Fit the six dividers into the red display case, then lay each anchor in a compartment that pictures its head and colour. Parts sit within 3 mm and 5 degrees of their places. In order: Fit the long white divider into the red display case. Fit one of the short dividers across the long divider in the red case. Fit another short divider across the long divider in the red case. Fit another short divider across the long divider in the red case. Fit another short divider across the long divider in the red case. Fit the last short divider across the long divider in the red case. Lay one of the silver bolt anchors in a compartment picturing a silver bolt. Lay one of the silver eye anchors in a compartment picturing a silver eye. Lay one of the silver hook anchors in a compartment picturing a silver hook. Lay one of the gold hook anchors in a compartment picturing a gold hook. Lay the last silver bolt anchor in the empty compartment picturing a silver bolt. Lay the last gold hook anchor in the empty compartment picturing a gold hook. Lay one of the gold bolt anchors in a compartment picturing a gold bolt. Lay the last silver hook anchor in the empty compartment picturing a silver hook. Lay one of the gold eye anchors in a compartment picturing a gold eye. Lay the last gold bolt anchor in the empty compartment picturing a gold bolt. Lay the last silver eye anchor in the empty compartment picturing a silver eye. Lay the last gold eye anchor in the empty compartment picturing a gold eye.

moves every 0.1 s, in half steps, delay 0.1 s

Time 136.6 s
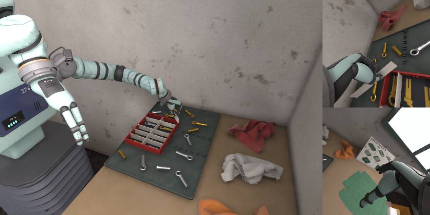C534 R451564332500600500569500428081t513490603i518589604m503590605e389510290 L512642449496600500405496468000t513467604i520456606m506454605e437599495

L481496497498536502500
L479496497500536502500
L479496495500538502500
L481496497500538502500
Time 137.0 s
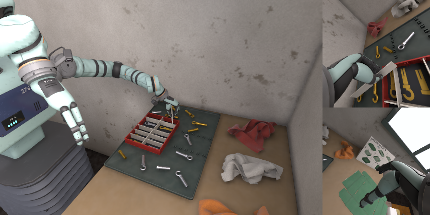C534 R451564332500600500569500428081t513490603i518589604m503590605e389510290 L508642448495600502400495495000t513467604i520456606m506454605e433596500

L481496497498536502500
L481496497500536502500
L479496495500538502500
L479496495500538502500
